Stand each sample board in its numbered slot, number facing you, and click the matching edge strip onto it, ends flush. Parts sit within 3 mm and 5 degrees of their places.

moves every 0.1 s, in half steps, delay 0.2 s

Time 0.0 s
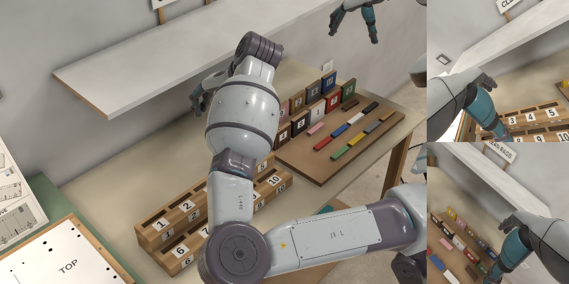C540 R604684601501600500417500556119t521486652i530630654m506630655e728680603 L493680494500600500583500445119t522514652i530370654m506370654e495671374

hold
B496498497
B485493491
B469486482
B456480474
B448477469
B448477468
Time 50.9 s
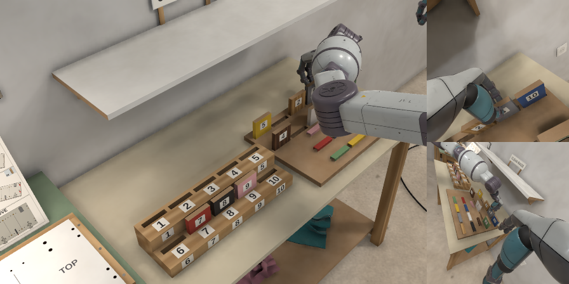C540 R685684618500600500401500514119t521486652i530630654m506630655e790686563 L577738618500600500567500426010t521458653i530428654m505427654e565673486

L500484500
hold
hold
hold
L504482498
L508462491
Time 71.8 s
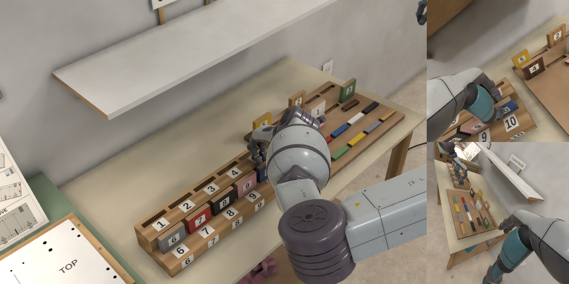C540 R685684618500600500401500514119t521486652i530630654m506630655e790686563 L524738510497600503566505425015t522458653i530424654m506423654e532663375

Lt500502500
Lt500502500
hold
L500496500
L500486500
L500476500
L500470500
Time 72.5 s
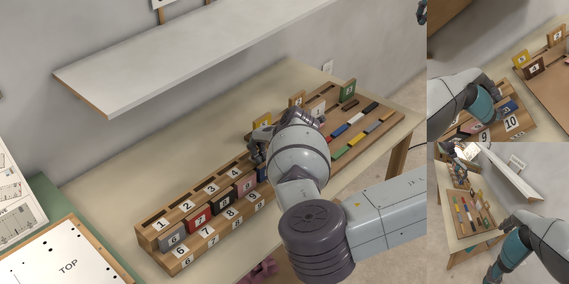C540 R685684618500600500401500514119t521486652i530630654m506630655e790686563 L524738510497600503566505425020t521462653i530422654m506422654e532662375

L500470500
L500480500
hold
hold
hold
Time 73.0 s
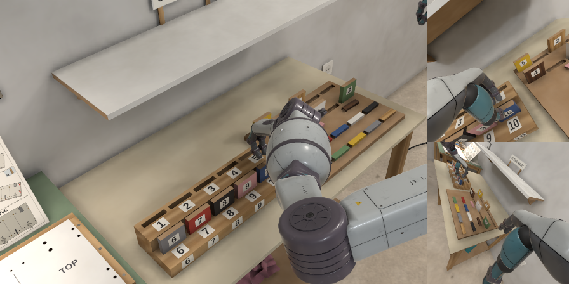C540 R685684618500600500401500514119t521486652i530630654m506630655e790686563 L524732510497600503566505425020t521462653i530422654m506422654e532660374

Lt500502500i500497501
Lt500512502i499485503m500508495
Lt500530503i496467503m501522472
Lt500540500i494461499m502521454
Lt500538496i493466495m502510453
Lm501503472
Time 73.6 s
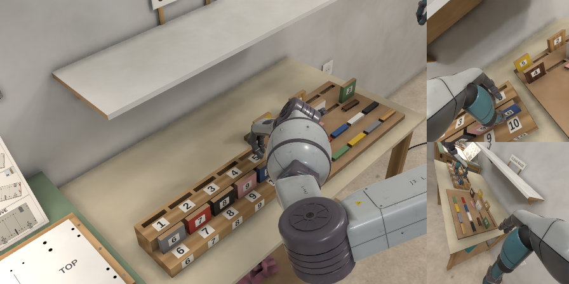C540 R685684618500600500401500514119t521486652i530630654m506630655e790686563 L524732510497600503566505425045t521483656i528397658m507440635e532660374

Lm500502489
Lm500501494
hold
hold
L508494507t500492502i499503501
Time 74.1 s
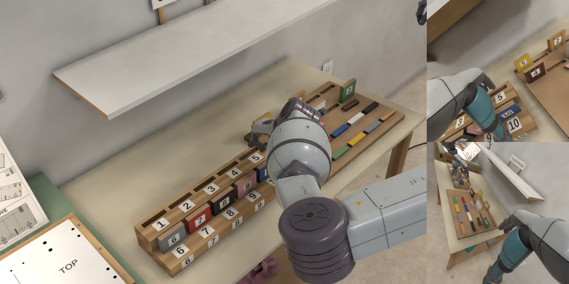C540 R685684618500600500401500514119t521486652i530630654m506630655e790686563 L524732510497600503566505425084t521513652i522371653m508446595e532660374

L517492515t500489502i499506502
L533496527t501487501i500509501e493502531
L543508533t500488500i500510501
L551516539t500491500i500510500
L551522539498500499500t500491500i500509500
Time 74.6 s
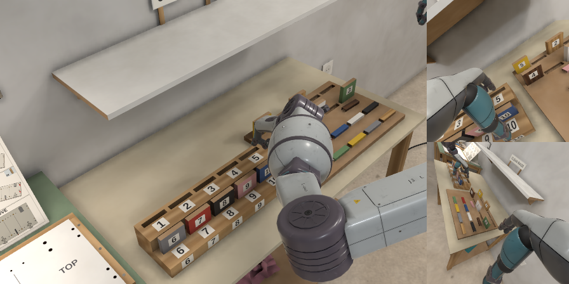C540 R685684618500600500401500514119t521486652i530630654m506630655e790686563 L528731514497600503566505425067t522500654i521380655m508446593e531661379

L550520541t500492499i500510500
L548518540498500499500t500490492i500510496e498520555
L550518541498500499500t502490486i501511490e497518556
L550518541498500499500t502491484i502510485e499520557
L551520539498500499500t502494488i503509485e501524557
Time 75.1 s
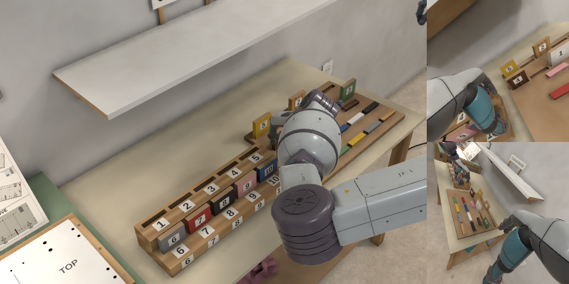C540 R685684618500600500401500514119t521486652i530630654m506630655e790686563 L541736524498600502567503426043t522484649i521397652m508446593e530667393

L550514541498500499500t501494493i502508491e504522556
L553514540t500492497i501509496e506522557
L552514542498500499500t500496499i501503499e508520558
L553514540499500497500t500495500i501503500e508520558
L550510541498500499500t500504501i500501499
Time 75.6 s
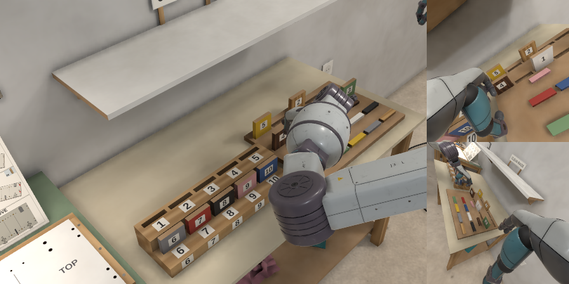C540 R685684618500600500401500514119t521486652i530630654m506630655e790686563 L554740534499600501567501426023t524472634i525413635m508446593e532673407

L551512539498500499500t500500499i500507499m500500497
L552512542t500499499i500502500m500500499
L551518539t500495499e516522556
L548522537t500499500i500501500e518520552
L537528529t501496499i501505499m500500498e516520540
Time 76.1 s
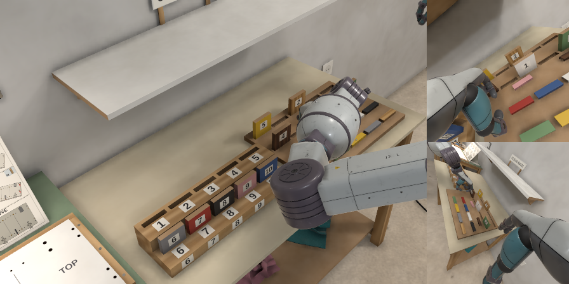C540 R685684618500600500401500514119t521486652i530630654m506630655e790686563 L566743543500600500567500426020t524471633i526418635m508446591e534678419

L524534519t500498500i500499500m500500501e514522524
L512536507e510520511
L502528504
L500518500
hold
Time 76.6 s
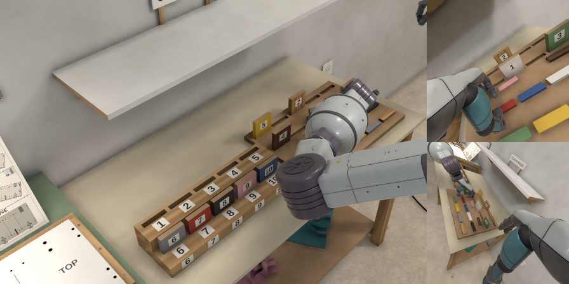C540 R685684618500600500401500514119t521486652i530630654m506630655e790686563 L574751550500600499567500426016t524467633i526417635m508446593e538683428

hold
hold
hold
L498510499
L498522499
L498530499
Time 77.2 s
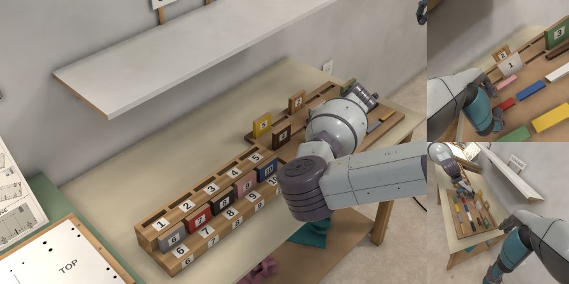C540 R685684618500600500401500514119t521486652i530630654m506630655e790686563 L574753550500600500567500426016t524467633i526416635m508446593e538684428

L499530502t500499500i500501500
L499528502t500496500i500505500
L500524500e503506499
L501514498t500497500i501505500
Lt500498500i501504501
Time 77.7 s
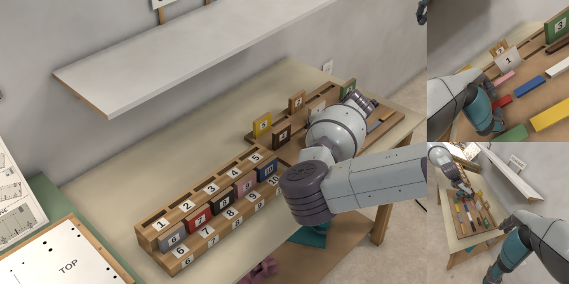C540 R685684618500600500401500514119t521486652i530630654m506630655e790686563 L574759550500600500567500426014t524466633i526418635m508446593e540687427

Li501504501
Lt500498500i500504501
Lt500497500i500504501
Lt500501499i499500500
Lt500499498i500501499m500500497
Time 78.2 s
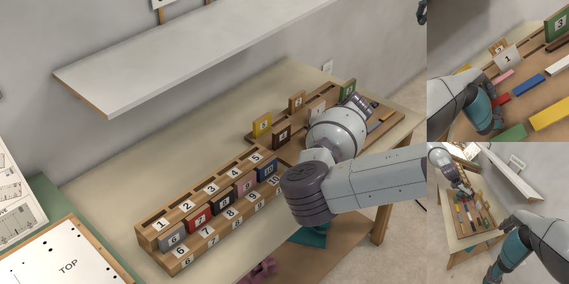C540 R685684618500600500401500514119t521486652i530630654m506630655e790686563 L574760550500600500567500426007t524462633i527424635m508446593e540687427

Lt500496498i500503498m500501496
L500500500
L500492500t501496499i501504499m500500496
L500482500t501496499i501505499m500500496
L500474500m500500496
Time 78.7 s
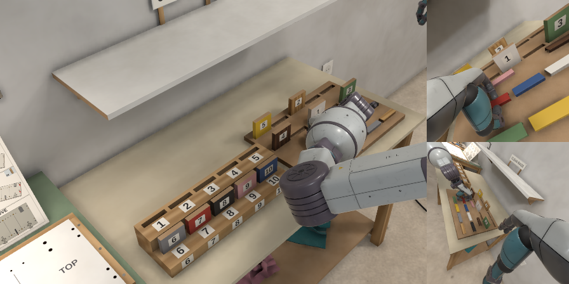C540 R685684618500600500401500514119t521486652i530630654m506630655e790686563 L574761550500600500567500426005t524461632i527425634m508446589e540687427

L500474500t500495499m500500496
L500478500m500500496
L500486500i500505498m500500496
hold
Li501505498m500499497
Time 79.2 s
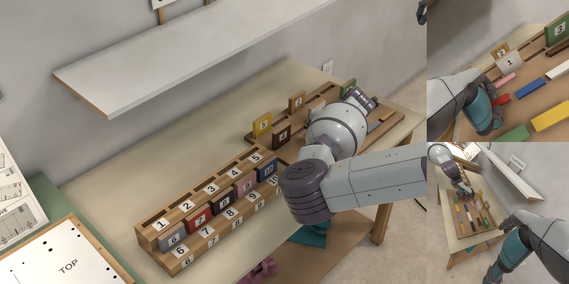C540 R685684618500600500401500514119t521486652i530630654m506630655e790686563 L574755550500600500567500426005t524461633i527425635m508446582e539685427

hold
L498498499
L491488492e492486490
L481474482e485476477
L461462463e478468455
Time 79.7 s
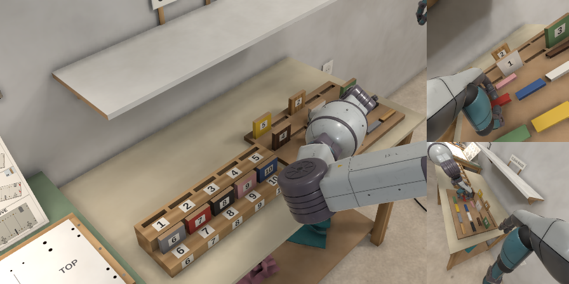C540 R685684618500600500401500514119t521486652i530630654m506630655e791686563 L574754549500600500567500426006t524461633i527426635m508445579e538685427

L444458446e475464432
L422454431e472456409
L410450421e474448394
L403456412500498500500e479446386
L400458410e488448383
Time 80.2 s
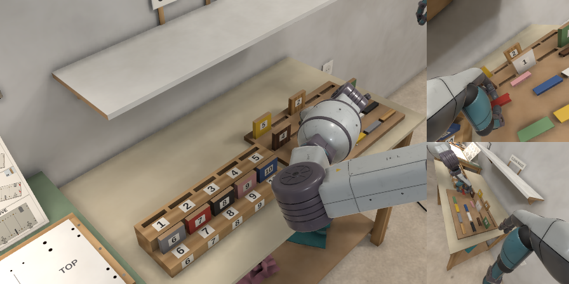C540 R685684618500600500401500514119t521486652i530630654m506630655e790686563 L563745540500600500567500425006t524461633i527426635m508445579e533677414

L398464409500498500500e497450384
L398470409500498500500e503454385
L395474410500496500500e509454391
L392478411500496500500e514458397
L391480413502496501500e519460405
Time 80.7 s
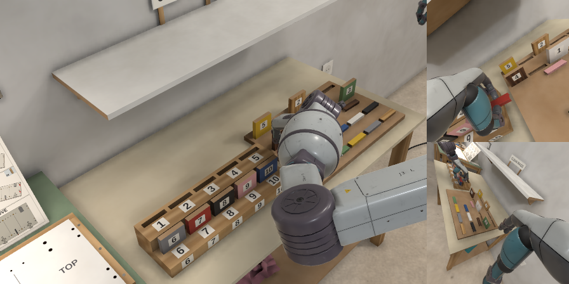C540 R685684618500600500401500514119t521486652i530630654m506630655e790686563 L535735515499600501568501427006t524461633i527426635m508445579e531662379

L392486411e521464413
L391490410500496500500e523468418
L392490411e524470428
L391492413502498501500e524472435
L390496412e524476444
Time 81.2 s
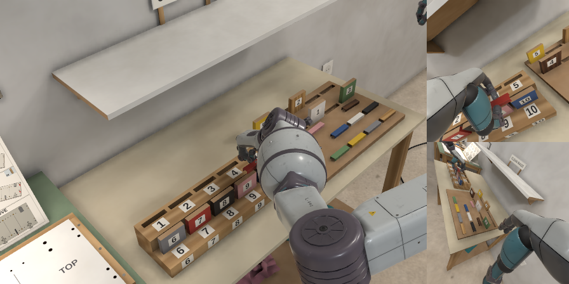C540 R685684618500600500401500514119t521486652i530630654m506630655e790686563 L507731492499600501570502429006t524461633i527426635m508445579e537653357

L391502413502498501500e521482452
L396504417e517484464
L410510428
L425512442
L451520462
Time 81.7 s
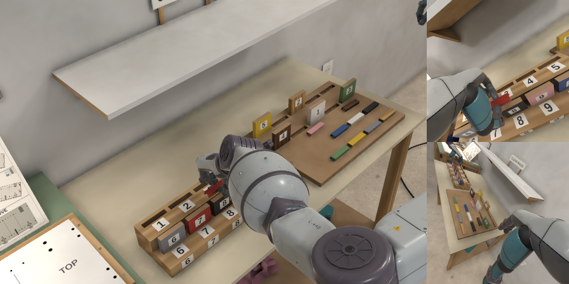C540 R685684618500600500401500514119t521486652i530630654m506630655e790686563 L480731470498600502571503429006t524461633i527426635m508445579e541648346

L470524475
L488530488
L495528497
L500520500
hold
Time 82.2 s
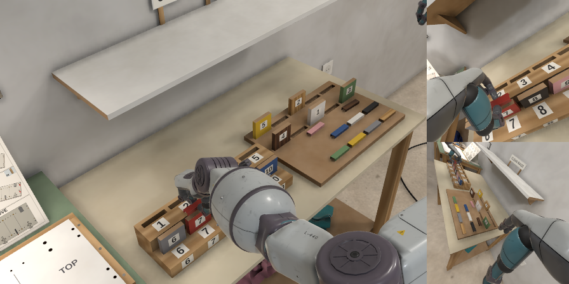C540 R685684618500600500401500514119t521486652i530630654m506630655e790686563 L470736462498600502571503429006t524461633i527426635m508445579e542650346

hold
hold
hold
L501504503499498502500
L501508503
L501512503
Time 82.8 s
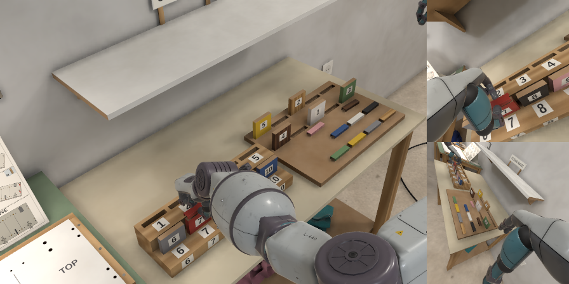C540 R685684618500600500401500514119t521486652i530630654m506630655e790686563 L470738462498600502571503430006t524461633i527426635m508445579e542650346

L500512500
L500510500
L500508500
L500508500
L500508500
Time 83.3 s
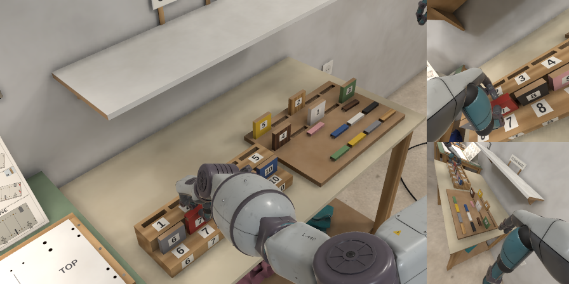C540 R685684618500600500401500514119t521486652i530630654m506630655e790686563 L470741463497600501571503430006t524461633i527426635m508445579e541651347

L500506500
hold
hold
hold
Lt503489496i502511495m500500502
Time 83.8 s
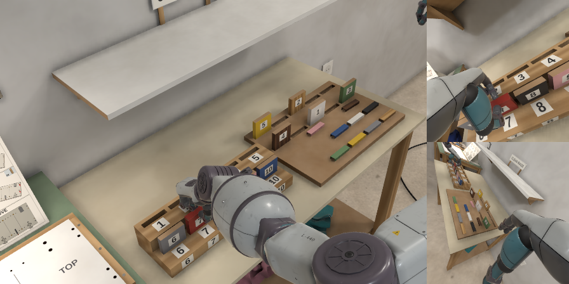C540 R685684618500600500401500514119t521486652i530630654m506630655e790686563 L471742463497600502571503430006t524461633i527426635m508445579e541652347

L501502498t503481492i503518491
L501506498t504477488i504522487m500499501
L500508500m500499499
L500516500t504476488i505523486
L501524498
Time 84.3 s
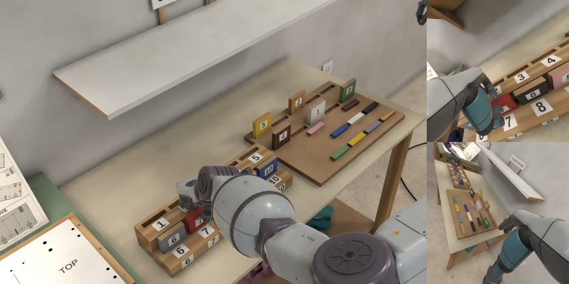C540 R685684618500600500401500514119t521486652i530630654m506630655e790686563 L471742463497600502571503430005t524460633i527426635m508445580e541652347

L501532498
L501536498
L501538498
hold
L501520498t503478491i504522489m500500499
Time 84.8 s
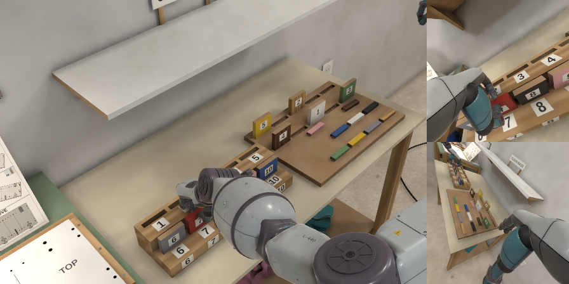C540 R686684618500600500401500514119t521486652i530630654m506630655e790686563 L470743463496600503571505430004t524459631i527426634m508444579e541653348

L501508498
L500498500
L500490500e497486501
L502488501e497486501
L502486501e500492500
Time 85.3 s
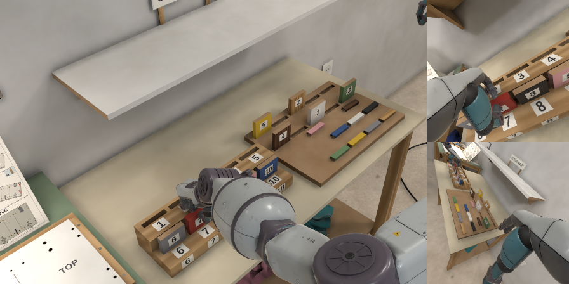C540 R685684618500600500401500514119t521486652i530630654m506630655e790686563 L471743463497600502572503430004t524459632i528426635m508444579e541652347

hold
hold
L500502500
hold
hold
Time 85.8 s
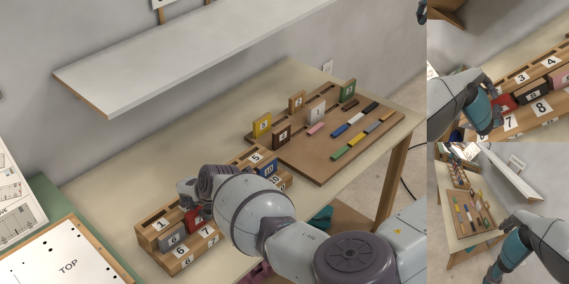C540 R685684618500600500401500514119t521486652i530630654m506630655e791686563 L471741463497600502572503430004t524459632i528426635m508444578e541651347

hold
L500502500
L500506500
L500510500
L501512498t502482492i502518491
Lt501494497i501507497
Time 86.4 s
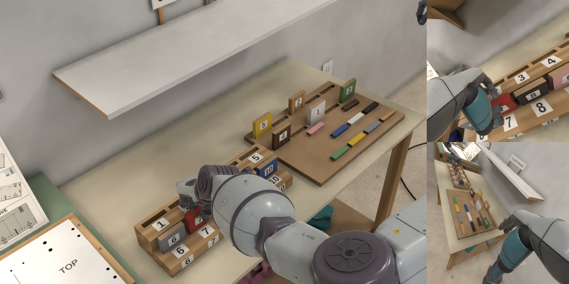C540 R685684618500600500401500514119t521486652i530630654m506630655e791686563 L471742463497600502572503430004t524459632i528426635m508444578e541651347

Lt500501500i501500500
Li501500500
Li500499500
Lt500500499
Lt500502500i499498500
Lt501507500i499493499m500501504
Lt501509502i498491499m500500507
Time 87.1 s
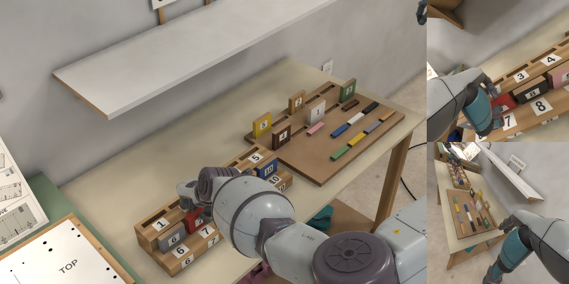C540 R685684618500600500401500514119t521486652i530630654m506630655e791686563 L471743463497600502571503430007t524461632i528424636m508444578e541651347

Lt500505501i498494500m500500507
Lt500500501m500500508
Lt500498500i500501501m500501506
Li500501500m500501505
L499498502m500500503
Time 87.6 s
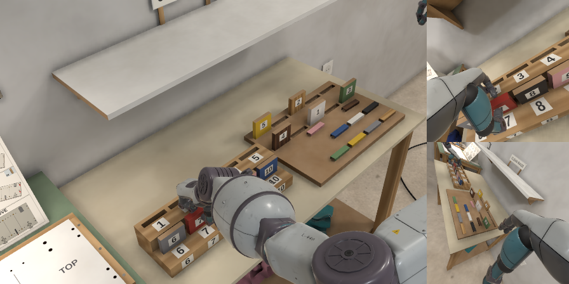C540 R685684618500600500401500514119t521486652i530630654m506630655e791686563 L471743463497600501571503430018t524468634i525415635m508445589e541651348

L499494502m500500502
L500480500
L502468501
L509464508
L520472521
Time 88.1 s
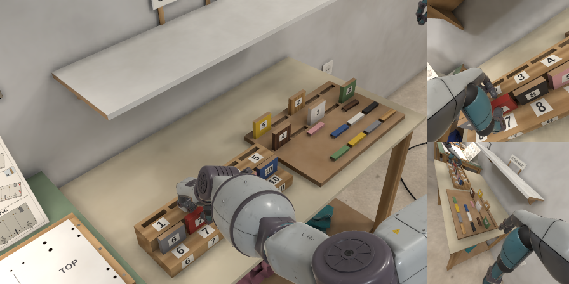C540 R685684618500600500401500514119t521486652i530630654m506630655e790686563 L471740463497600501571503430016t524467634i526417635m508446593e542650347

L538478541
L558482562
L577486583e481508535
L590490595498500499500e476512549
L598494605e473520561
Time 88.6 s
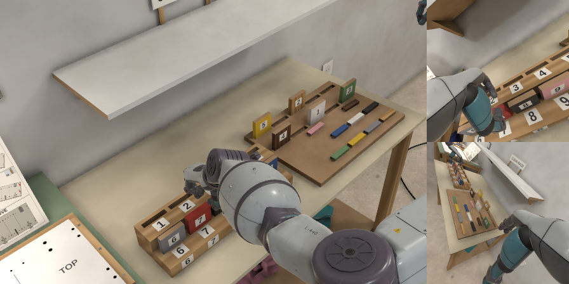C540 R685684618500600500401500514119t521486652i530630654m506630655e790686563 L480734472497600502572503430016t524467634i526416635m508446593e540651350

L600496606e473524573
L602502607498502499500e474528580
L599502607e474530587
L599506607499502497500e476532595
L599506607e479530602
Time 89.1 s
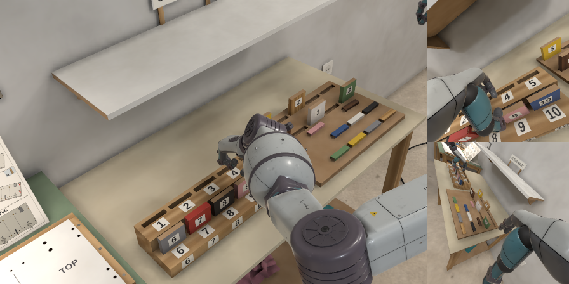C540 R685684618500600500401500514119t521486652i530630654m506630655e791686563 L505733499498600501571502430016t524467634i526416635m508446593e533657369

L599506607498502499500e484532606
L600510606498504499500e488534614
L600512606e495534618
L599514607e500534621
L599514607e509534626
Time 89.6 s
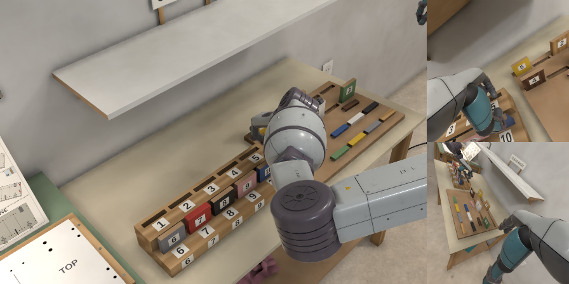C540 R685684618500600500401500514119t521486652i530630654m506630655e790686563 L530735526500600500570500428016t524467634i526416635m508446593e530665396

L600522606498502499500e516536626
L597522606e525534626
L595530603e532536623
L585532592e535534609
L571536577e535534590
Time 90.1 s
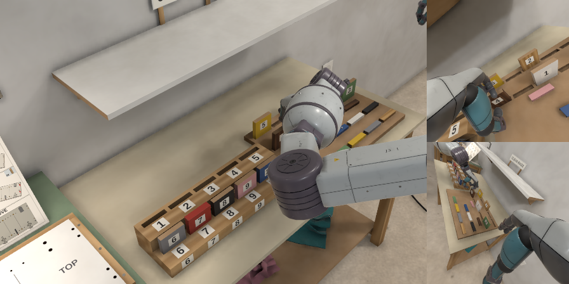C540 R685684618500600500401500514119t521486652i530630654m506630655e791685563 L555740553500600499569499428016t524467634i526416635m508446593e534674429

L547538554e529528561
L530540532e523526537
L512536514e513520513
L502534504e509518501
L500520500e504510498
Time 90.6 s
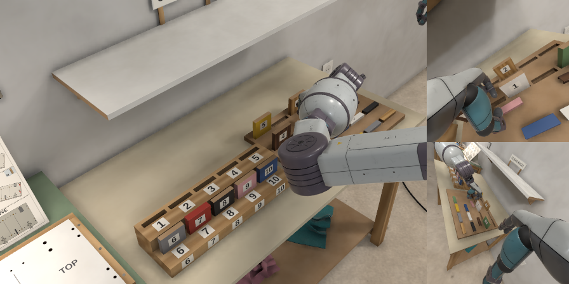C540 R685684618500600500401500514119t521486652i530630654m506630655e790686563 L569749568500600499569499428016t524467634i526416635m508446593e541681444

hold
L500500500
hold
hold
hold
L500510500
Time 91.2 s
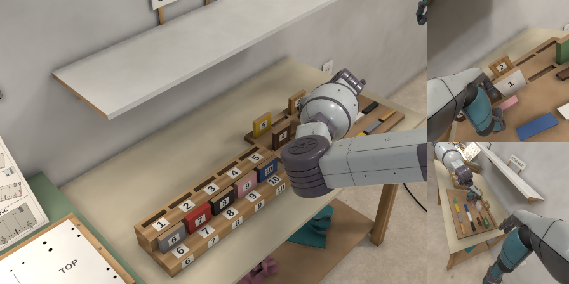C540 R685684618500600500401500514119t521486652i530630654m506630655e790686563 L569753568500600499569499428016t524467634i526416635m508446593e542682443

L500520500
L500530500
L500532500t500499500i500502500
L501530498t500495500i501505500
L501522498
L498512499i501505500
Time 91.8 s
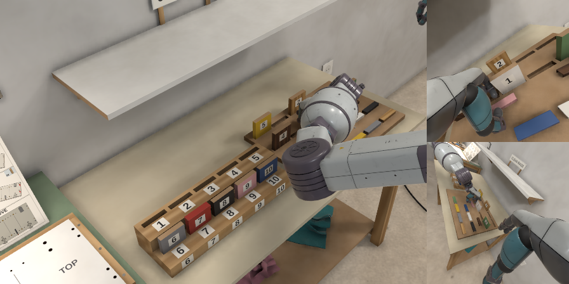C540 R685684618500600500401500514119t521486652i530630654m506630655e790686563 L569759568500600499569499428015t524467634i526418635m508446593e544686443

Li500505500
Lt500499500
Lt500498500i500501501
Lt500501499i500501500
Lt500499498i500502499m500500497
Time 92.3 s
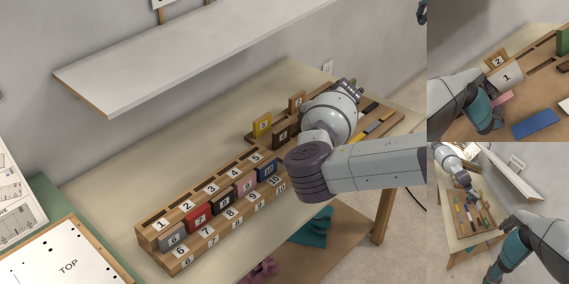C540 R685684618500600500401500514119t521486652i530630654m506630655e790686563 L569760568500600500569500428007t524462634i526424635m508446593e544687443

Lt501497497i501504498m500501496
Lm500500496
L500498500t501495499i501505499m500500496e497492501
L500492500t500496499m500500496e495488501
L500482500m500500496
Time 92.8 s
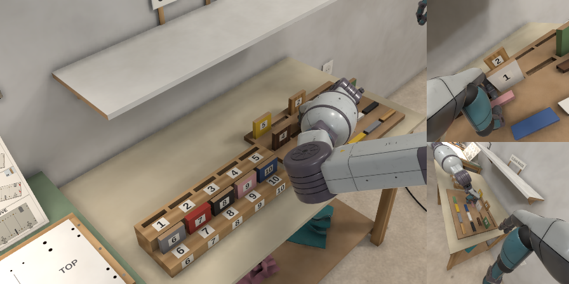C540 R685684618500600500401500514119t521486652i530630654m506630655e790686563 L569761568500600499569500428006t525462632i527425634m508446588e544686443

L500476500t500495499i501505498m500500496
L499470502m500500496
L500476500m500500496
L502486501
Lm500499498
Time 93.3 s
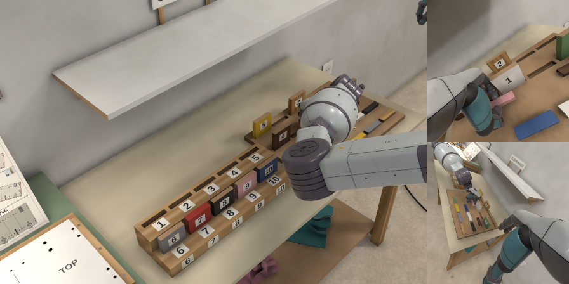C540 R685684618500600500401500514119t521486652i530630654m506630655e790686563 L569756568500600500569500428005t524461633i527426635m509446582e542684443

hold
L500500500
L499496497
L493484491
L486470480
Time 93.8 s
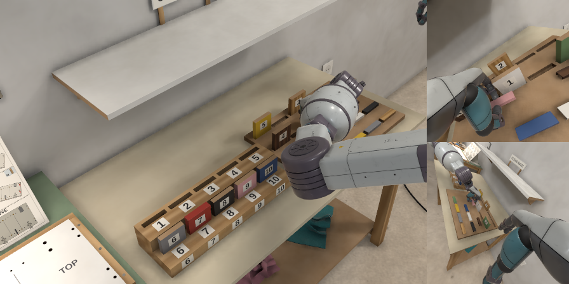C540 R685684618500600500401500514119t521486652i530630654m506630655e790686563 L569754568500600499569499428006t524461633i527426635m509445579e542683443

L473456463e475470460
L461448444e466462440
L448444430e462458422
L440450420e465464410
L434454419500498500500e470462406
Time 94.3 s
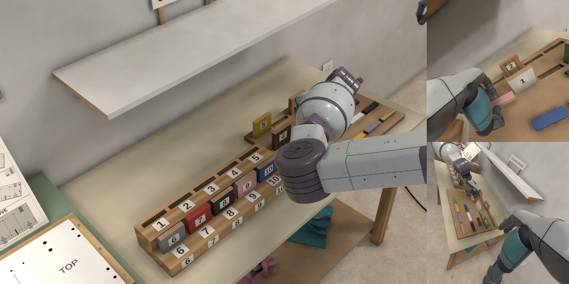C540 R685684618500600500401500514119t521486652i530630654m506630655e790686563 L562744557500600500569500428006t524461633i527426635m509445579e536676431

L432462415e475464401
L430468414500498500500e481466398
L427474415e487470397
L426480417501498498500e492470400
L424486416501498498500e497472398
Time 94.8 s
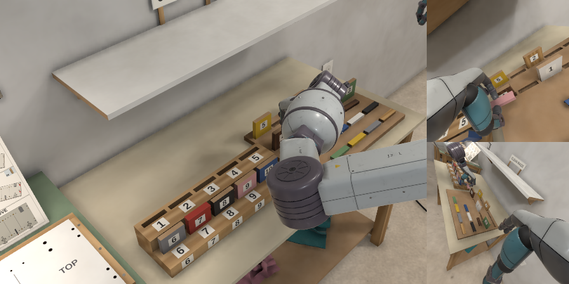C540 R685684618500600500401500514119t521486652i530630654m506630655e790686563 L546735538499600500570501429006t524461633i527426635m509445579e531669411

L423488415500496500500e501472403
L424490416e507472406
L423494417500498500500e510472408
L421494418e513472410
L422498416500498500500e516474414
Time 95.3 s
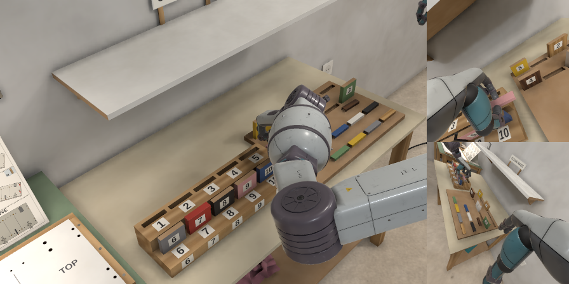C540 R685684618500600500401500514119t521486652i530630654m506630655e790686563 L527731517499600501571501430006t524461633i527426635m509445579e530662386

L422498419e518476422
L430504426e518480430
L440510437e516486445
L458520457e511494465
L475522476
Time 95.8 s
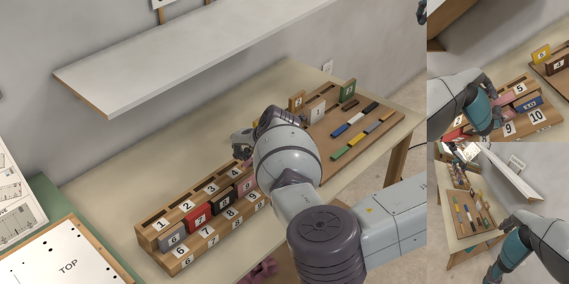C540 R685684618500600500401500514119t521486652i530630654m506630655e790686563 L507732495499600501572501430006t524461633i527426635m509445579e535655363

L490528489
L496528495
L500520500
Lt502495499i500506498m500499499
L500500500502500501500
